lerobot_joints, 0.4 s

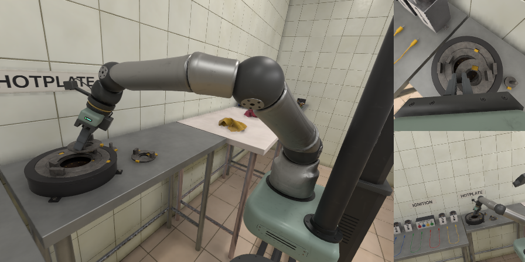R joints -79 57 -73 78 72 61 137, 560 470 971, 32 33 -89, 71 -70 0, 11. Torso joints 447. Base. Camera 19 676 1213, 53 -78 -33, -81 -58 10
{"j1.pos": -79.2, "j2.pos": 56.8, "j3.pos": -72.6, "j4.pos": 78.4, "j5.pos": 72.5, "j6.pos": 60.9, "j7.pos": 137.1, "grip.pos": 10, "t1.pos": 446.6, "forward.pos": 0.0, "left.pos": 0.0, "turn_left.pos": 0.0}

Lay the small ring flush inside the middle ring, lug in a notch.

{"j1.pos": -77.2, "j2.pos": 60.3, "j3.pos": -70.2, "j4.pos": 73.8, "j5.pos": 73.9, "j6.pos": 59.2, "j7.pos": 139.4, "grip.pos": 0, "t1.pos": 447.5, "forward.pos": 0.0, "left.pos": -0.1, "turn_left.pos": 0.0}
